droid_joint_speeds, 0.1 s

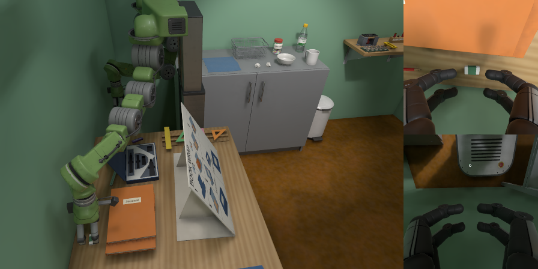R joints -20 -51 54 108 123 144 53, 281 -124 781, 0 0 -100, 0 100 0, 20, tips 18 -18 130, 18 18 131, -18 18 131, -18 -18 131. L joints 71 50 24 31 139 129 -21, 300 777 910, 11 2 -99, -10 100 1, 45, tips 18 31 130, 18 -30 130, -18 -30 130, -18 31 130. Torso joints 643. Base. Camera 53 1323 1703, -14 -77 -63, -99 16 2

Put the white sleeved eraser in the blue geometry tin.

[0.00, 0.00, 0.00, 0.00, 0.00, 0.00, 0.00, 0.84, 0.000, 0.000, 0.000, 0.000, 0.000, 0.000, 0.000, 0.000, 0.000, 0.000, 0.000, 0.000, 0.00, 0.04, -0.08, -0.02, 0.05, -0.09, 0.05, 0.64, 0.000, 0.000, 0.000, 0.000, 0.000, 0.000, 0.000, 0.000, 0.000, 0.000, 0.000, 0.000, 0.000, 0.000, 0.000, 0.00]
